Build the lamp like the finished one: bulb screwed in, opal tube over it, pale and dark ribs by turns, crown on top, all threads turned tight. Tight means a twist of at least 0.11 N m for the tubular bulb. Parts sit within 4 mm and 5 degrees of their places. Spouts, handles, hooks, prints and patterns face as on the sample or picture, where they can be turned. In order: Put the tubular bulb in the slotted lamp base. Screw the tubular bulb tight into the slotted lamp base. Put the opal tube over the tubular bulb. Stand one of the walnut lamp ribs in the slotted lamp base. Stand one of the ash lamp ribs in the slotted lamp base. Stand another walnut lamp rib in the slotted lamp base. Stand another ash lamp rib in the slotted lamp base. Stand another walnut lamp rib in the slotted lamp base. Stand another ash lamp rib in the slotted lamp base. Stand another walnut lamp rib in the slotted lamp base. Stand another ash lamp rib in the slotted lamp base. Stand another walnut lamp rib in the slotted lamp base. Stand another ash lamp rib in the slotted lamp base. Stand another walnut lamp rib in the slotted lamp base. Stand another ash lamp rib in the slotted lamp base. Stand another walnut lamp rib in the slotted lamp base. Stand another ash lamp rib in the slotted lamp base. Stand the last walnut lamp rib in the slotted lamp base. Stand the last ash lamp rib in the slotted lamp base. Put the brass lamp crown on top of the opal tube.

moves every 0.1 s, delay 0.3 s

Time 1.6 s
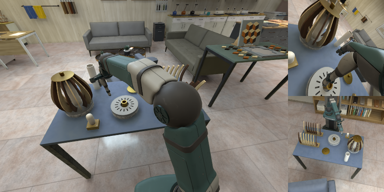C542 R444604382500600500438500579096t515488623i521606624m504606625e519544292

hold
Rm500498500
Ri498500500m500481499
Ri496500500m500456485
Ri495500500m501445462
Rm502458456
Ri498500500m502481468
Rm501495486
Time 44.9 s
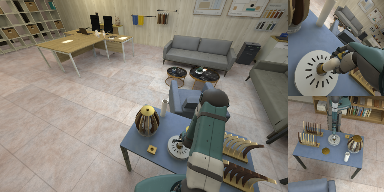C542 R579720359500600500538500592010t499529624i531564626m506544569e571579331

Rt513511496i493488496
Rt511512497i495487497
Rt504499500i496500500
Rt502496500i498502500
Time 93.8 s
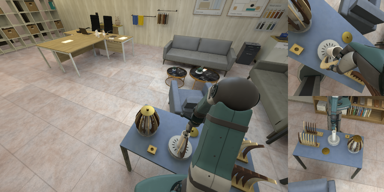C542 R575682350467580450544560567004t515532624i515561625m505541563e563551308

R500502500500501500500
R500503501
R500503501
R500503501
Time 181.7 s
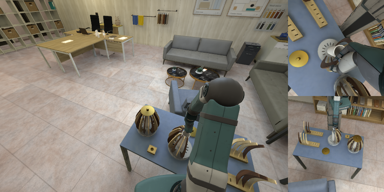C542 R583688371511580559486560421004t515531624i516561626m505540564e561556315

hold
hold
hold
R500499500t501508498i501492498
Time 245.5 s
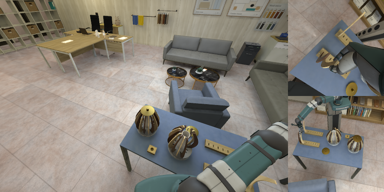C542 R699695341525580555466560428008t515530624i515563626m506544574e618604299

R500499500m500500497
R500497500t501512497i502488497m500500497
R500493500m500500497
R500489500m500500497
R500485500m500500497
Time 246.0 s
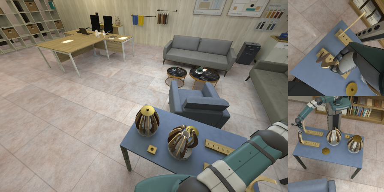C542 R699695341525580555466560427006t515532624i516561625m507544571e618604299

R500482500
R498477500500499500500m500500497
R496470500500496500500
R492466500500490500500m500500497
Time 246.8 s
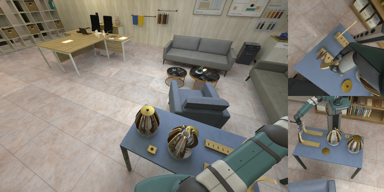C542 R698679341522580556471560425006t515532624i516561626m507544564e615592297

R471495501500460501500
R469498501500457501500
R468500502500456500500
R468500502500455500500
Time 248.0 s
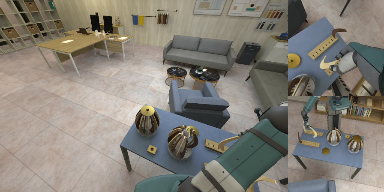C542 R659669342441580513578560483006t515532624i516561626m507544563e600567296

R462500504500451500500
R461500504500450501500
R461499504500449501500
R460501504500449500500
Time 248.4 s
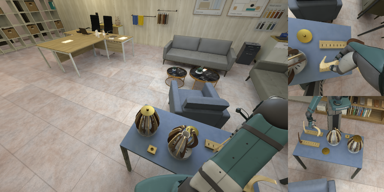C542 R644669342447580472571560538006t515532624i516561626m507544563e593562299

R457503504500448500500
R451506506500446500500
R446510509499444501500
R444514512499446501500
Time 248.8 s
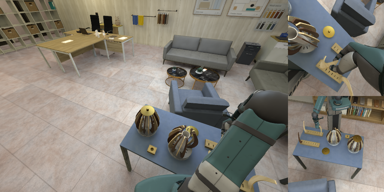C542 R629670343480580444527560575006t515532624i516561626m507544563e584556301

R444519515500451500500
R450519515500459500500
R459517513500468500500
R471513510500478500500
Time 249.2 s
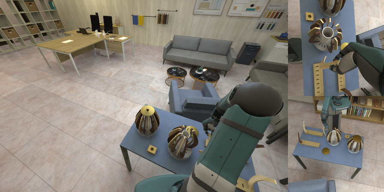C542 R609674346526580446465560572006t515532624i516561626m507544563e573552304

R483509506500488500500
R492505503500495500500
hold
hold
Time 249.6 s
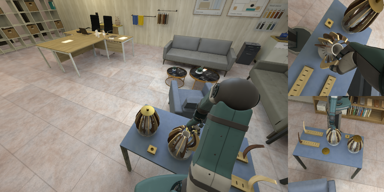C542 R592681353549580465436560547006t515532624i516561626m507544563e565553309

hold
Rt502512497i502488496m499498500
hold
Rm499498500
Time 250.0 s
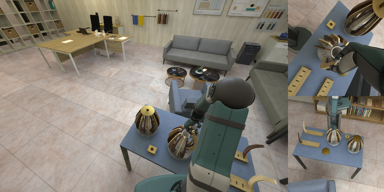C542 R590682354550580467433560544006t515532624i516561626m507544563e564553311

Rm499498500
hold
Rm500499501
hold
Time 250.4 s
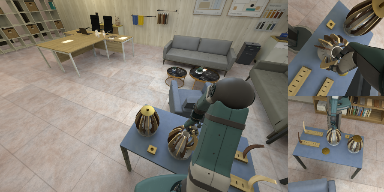C542 R590682354550580467434560544005t516532624i516561626m506542563e564553311

hold
hold
hold
hold
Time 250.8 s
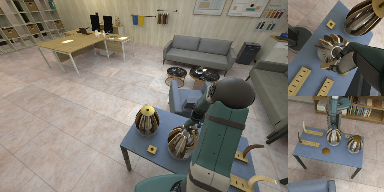C542 R590682354550580467434560544004t516532624i516561626m506540564e564553311

hold
hold
R499501500
R499502500
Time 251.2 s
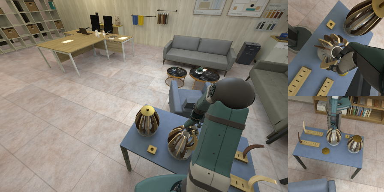C542 R590682354550580467434560544004t516532624i516561626m506540564e564553311

R499503500
R500502500
R500502500
R500502500
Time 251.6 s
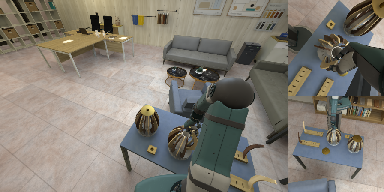C542 R590682354550580467434560544004t516532624i516561626m506540564e564553311

R500502500
R499502500500501500500
R499502500
R499502500
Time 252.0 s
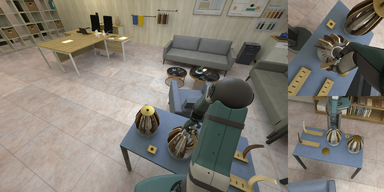C542 R589683354550580467434560544004t516532624i516561626m506540564e564554312

hold
R499502500
R500502500
R501503500
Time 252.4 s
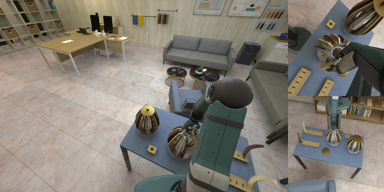C542 R589684354550580466434560545004t516532624i516561626m506540564e564554312

R502504499
R500500500
hold
hold
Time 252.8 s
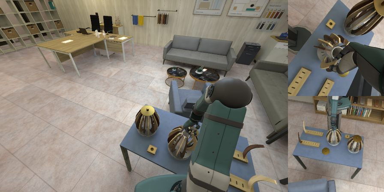C542 R589685354550580466434560545004t516531624i516561625m506540564e564555313

hold
R500500500
hold
hold
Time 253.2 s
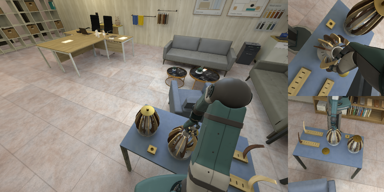C542 R589685354550580466434560545004t516531624i516561625m506540564e564555312

R500501499
R502503498
R503504498
R504504498
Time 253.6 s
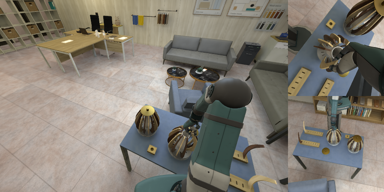C542 R589685354550580466434560545004t516531624i516561625m506540564e564555313

R504503498
R504504497
R502505498500499500500
R501505498
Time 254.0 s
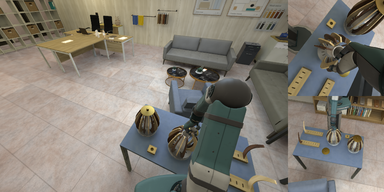C542 R590686353550580466434560545004t516531625i516561625m506540564e565556313

R501504498
hold
hold
R500500500
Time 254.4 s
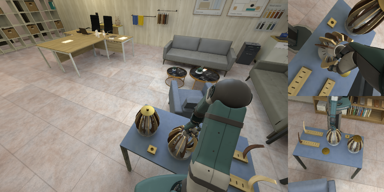C542 R591688352550580467434560544004t516531625i516561625m506540564e566556314

hold
Rt501508498i501493498
R500499500t500502500i500498500
R500498500t500498500i500501500
R500496500t500496500i500503500
R499495501500499500500t500494500i500506500m500500501
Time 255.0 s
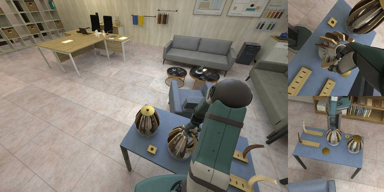C542 R591689352550580467434560544005t516531625i516561625m506540564e566557314

R498493502i500507500m501500502
R496488503500499500500t499497500i499505500m500502507
R494480504500499500500m500502507
R494475505500500500500t499500500m500502507
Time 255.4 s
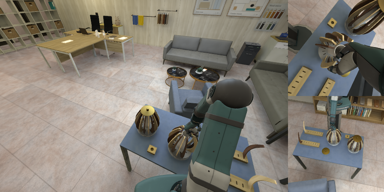C542 R591687352550580467433560544012t516526625i516566626m506540565e566556313

R499476504500506500500m500500502
R508482502500515500500m500501502
R519490500500525500500
R529497497500534500500
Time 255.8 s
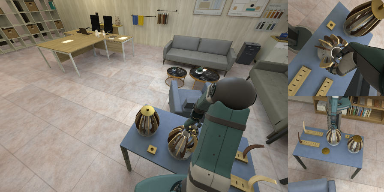C542 R589679354550580467433560544017t515524625i515570626m506542572e563552310

R537500495499543500500m500501501
R543500493500549500500m500501501
R547500492500553500500
R548500491500554500500
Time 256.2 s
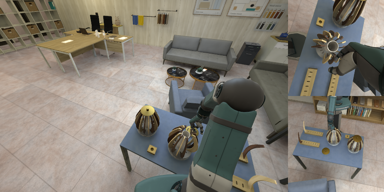C542 R597675353533580450456560567017t515524625i515570626m506543573e566552307

R548500489500554500500
R548500488500554500500
R547500488500553499500
R546500487501552499500
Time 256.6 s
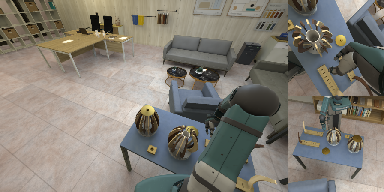C542 R615675349488580441515561578017t515524625i515569626m506543574e577556306

R546500487501551499500
R545500486500551500500
R544500486500551500500
R543500486500550500500
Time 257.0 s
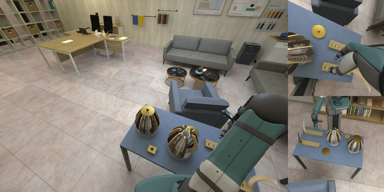C542 R633675344451580465565560546017t515524625i515569626m506543574e588560302

R542500486500549499500
R541500486500548499500
R540500486500547499500
R540500487500546500500
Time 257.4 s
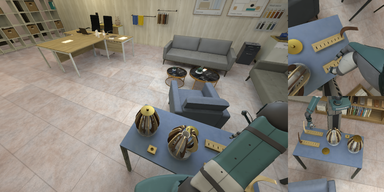C542 R652675340440579507579561490017t515524625i515569626m506543574e597565297

R540500488500546500500
R540501489500546499500
R540504490500545499500
R540508493500544500500
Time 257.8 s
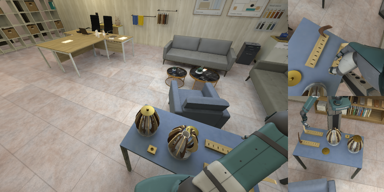C542 R670675336458580543555560442017t515524625i515569626m506543574e604569293

R541515497500542500500
R540523501500539499500
R537529506500533499500
R532531509500527499500
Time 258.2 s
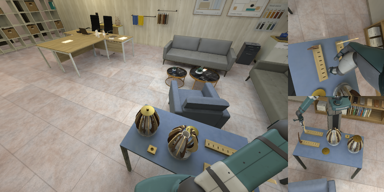C542 R688677333493580560508560420017t515524625i515569626m506543574e611578292

R525529510500520499500
R518523508500514499500
R511515506500507499500
R506508504500503499500
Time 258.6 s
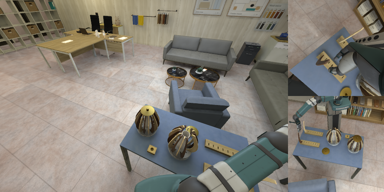C542 R704689335520580557473560425017t515524625i515569626m506543574e619600295

R502503502
hold
hold
hold
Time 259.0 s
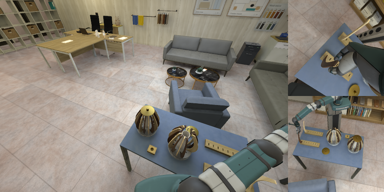C542 R708695337525580554466560428017t515524625i515569626m506543574e621617296

Rt500507500i500494500
hold
Rt500507500i500494500
R500500500500500500500t500506500i500494500
Rt500506500i500494500
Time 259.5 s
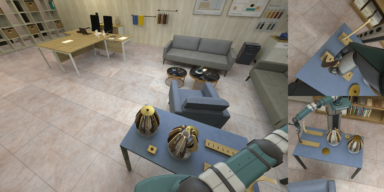C542 R708695337526580555466560428016t515525625i515569626m506543574e621617296

Rt501505498i501495498
Rt501510496i502491496m500500497
Rt501515495i502487495
R500499500m500500497
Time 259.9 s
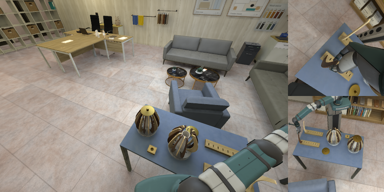C542 R708695337526580555466560428007t515531626i515563626m506544574e621618296

R500497500t501513496m500500497
R500494500m500500497
R500490500m500500497
R500486500
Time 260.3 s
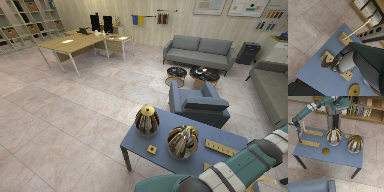C542 R708695337526580555466560428005t515533624i515562625m506544571e621618296

R500483500m500500497
R499479499500499500500
R497473498500497500500
R493468496500493500500m500500497
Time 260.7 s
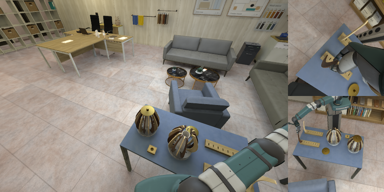C542 R708691337526580555466560428005t515533624i515562625m506544568e621615296

R487464493500488500500
R481466490500483500500
R474474487500477500500m500501498
R469483485500472501500
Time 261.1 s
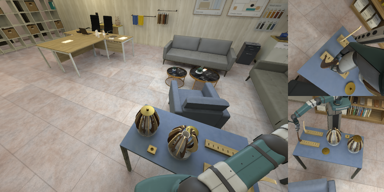C542 R707681336523580556470560426005t515533624i515562625m506544565e620604295

R465492484500467501500
R462498483500464501500
R461500484500463500500
R461500486500462500500
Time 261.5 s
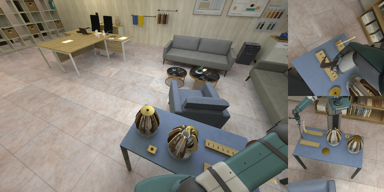C542 R696670332505580560495560420006t515533624i515562625m506545563e614582291

R460500489500461501500
R460500492500460501500
R459500494500459500500
R459499496500458500500
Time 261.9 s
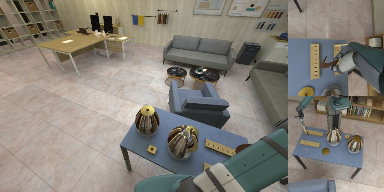C542 R679669325474580554536560429006t515533624i515562625m506545562e606568287

R459499499500458501500
R458500502499457501500
R458500505500455500500
R457499507500453500500
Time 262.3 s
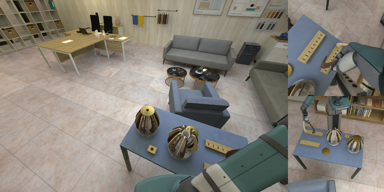C542 R661669321448580530570560461006t515533624i515562625m506545562e598559285

R456499509500452501500
R454500512499451501500
R454501514500450500500
R453502517500449500500
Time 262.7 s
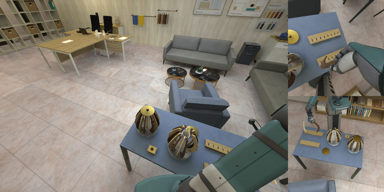C542 R642669321441580492580560511006t515533624i515562625m506545562e590554287

R451503521500449500500
R450506525499449501500
R449510528499448500500
R448515531500449500500
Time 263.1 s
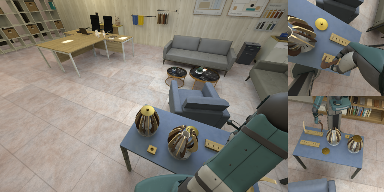C542 R624669326461580455552560561006t515533624i515562625m506545562e581549290

R448518534500453500500
R452519534500458500500
R462517529500467500500
R473513522500477500500
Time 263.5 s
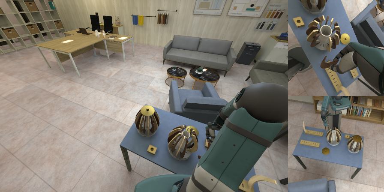C542 R604673336503580440497560580006t515533624i515562625m506545562e571548298

R484508514500487500500
R492505508500494500500
hold
R500501501
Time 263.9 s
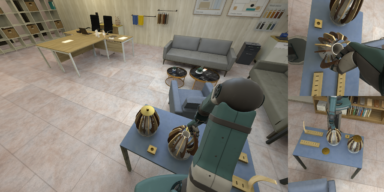C542 R589680348531580448459560568006t515533624i515562625m506545562e565552308

hold
hold
Rm499498500
hold
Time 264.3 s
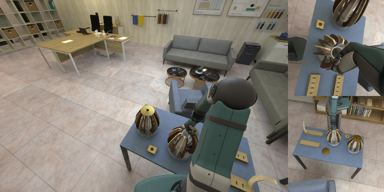C542 R587682351534580450455560566006t515533624i515562625m506545562e564553310

Rm499498500
Rm500498501
hold
Rm500498501
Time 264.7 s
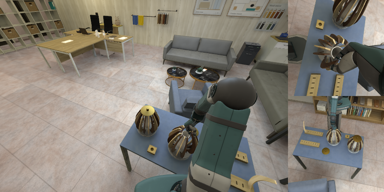C542 R587682351534580450455560566005t515533624i515562625m506544562e564553310

hold
hold
hold
hold
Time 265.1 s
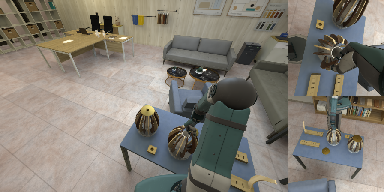C542 R587682351534580450455560566004t515533624i515562625m506541563e564553310

hold
hold
hold
R500502499
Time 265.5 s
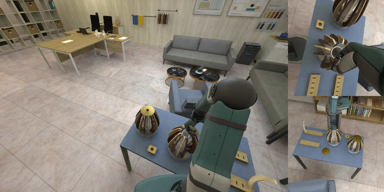C542 R587682351534580450455560566004t515533624i515562625m506541563e564553310

R500503499
R500503499500501500500
R500503499
R500503499
